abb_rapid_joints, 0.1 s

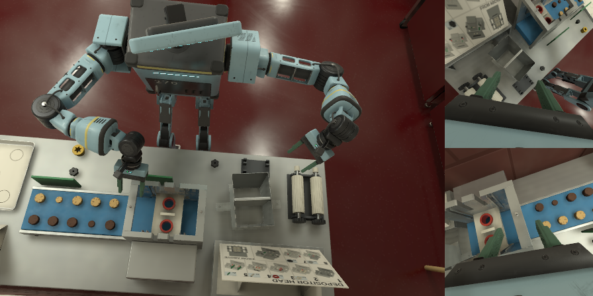R joints 109 34 -90 111 -125 87 84, 550 -132 291, 55 -7 -83, -10 -100 2, 68. L joints 44 86 -2 98 -64 91 -37, 419 470 407, 24 -49 -84, -79 -60 13, 74. Torso joints 458. Base. Camera 887 139 1506, -41 4 -91, -6 100 7
T_ROB_R: MoveAbsJ [108.8,33.7,-90.2,111.3,-125.1,86.7,83.9], vmax, fine, tool0;
T_ROB_R: g_MoveTo 67.9;
T_ROB_L: MoveAbsJ [43.8,86.5,-2.1,97.7,-63.7,91.4,-36.6], vmax, fine, tool0;
T_ROB_L: g_MoveTo 74.0;
Set_torso [457.6];
Set_base [0.0,0.0,0.0];

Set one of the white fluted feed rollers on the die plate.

T_ROB_R: MoveAbsJ [108.5,43.4,-91.7,121.1,-136.7,85.0,86.9], vmax, fine, tool0;
T_ROB_L: MoveAbsJ [41.8,98.3,-16.2,99.3,-61.2,76.7,-34.7], vmax, fine, tool0;
